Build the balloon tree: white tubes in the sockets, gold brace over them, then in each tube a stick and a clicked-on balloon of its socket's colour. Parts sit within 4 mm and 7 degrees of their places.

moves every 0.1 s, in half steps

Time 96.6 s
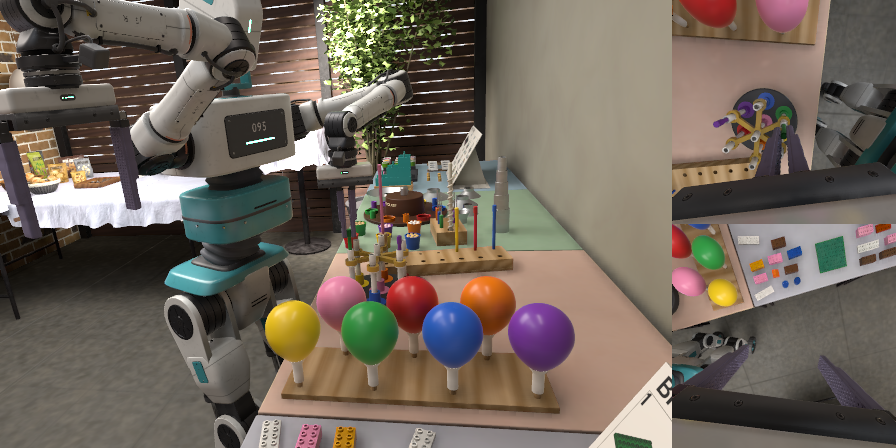C517 R413538405500600500444500417128e453482467 L500591525500600499400500496010e539506588

L500522500
L500520500
hold
hold
L500502500
hold
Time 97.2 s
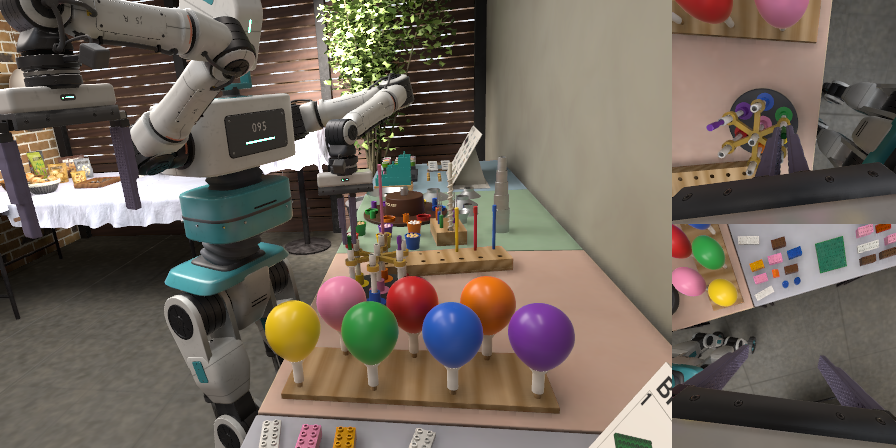C517 R413538405500600500444500417128e453482467 L500594525500600499400500496010e539509587

L500502500501500498526
hold
hold
hold
hold
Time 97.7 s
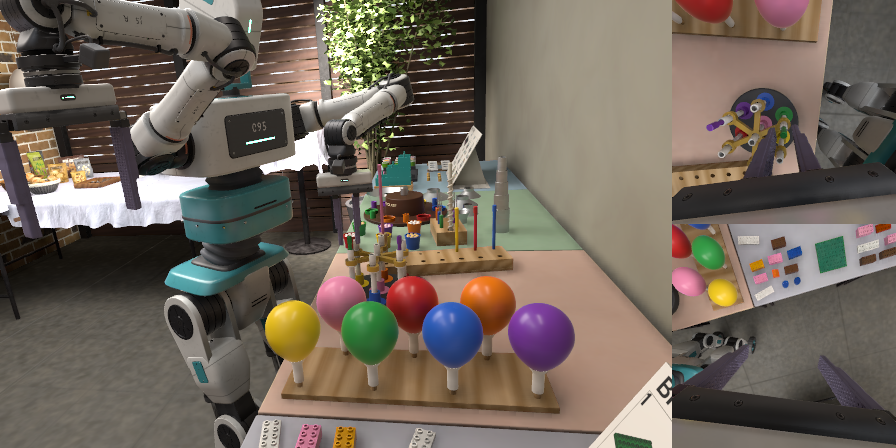C517 R413538405500600500444500417128e453482467 L500595525501600499400501496037e539509587

hold
hold
hold
hold
hold
